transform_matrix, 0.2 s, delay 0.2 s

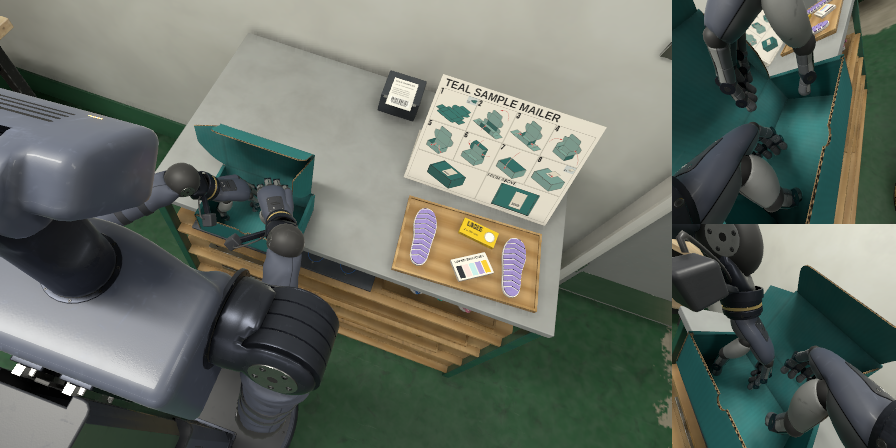R 425 -29 933, 29 19 -94, 80 49 34, 60, tips 15 9 124, 21 85 125, 4 84 125, -13 85 121, -27 87 109. L 429 51 853, 0 0 -100, -72 70 0, 59, tips 15 -11 125, 21 -84 125, 4 -84 125, -13 -84 122, -27 -87 109. Base. Camera -39 -268 1856, 46 7 -88, 32 -94 10
right matrix: -0.529 0.799 0.286 0.425 0.848 0.494 0.191 -0.029 0.011 0.344 -0.939 0.933; gripper: 0.060; thumb: 0.015 0.009 0.124; index: 0.021 0.085 0.125; middle: 0.004 0.084 0.125; ring: -0.013 0.085 0.121; little: -0.027 0.087 0.109
left matrix: -0.696 -0.718 0.001 0.429 -0.718 0.696 0.001 0.051 -0.002 0.000 -1.000 0.853; gripper: 0.059; thumb: 0.015 -0.011 0.125; index: 0.021 -0.084 0.125; middle: 0.004 -0.084 0.125; ring: -0.013 -0.084 0.122; little: -0.027 -0.087 0.109
base: 0.000 0.000 0.000

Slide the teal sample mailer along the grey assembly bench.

right matrix: -0.419 0.907 0.046 0.430 0.908 0.419 0.021 -0.029 0.000 0.050 -0.999 0.875; gripper: 0.059; middle: 0.003 0.084 0.125
left matrix: -0.845 -0.533 0.039 0.410 -0.535 0.843 -0.063 0.087 0.001 -0.074 -0.997 0.930; gripper: 0.060; thumb: 0.015 -0.009 0.125; ring: -0.013 -0.085 0.122; little: -0.027 -0.086 0.109
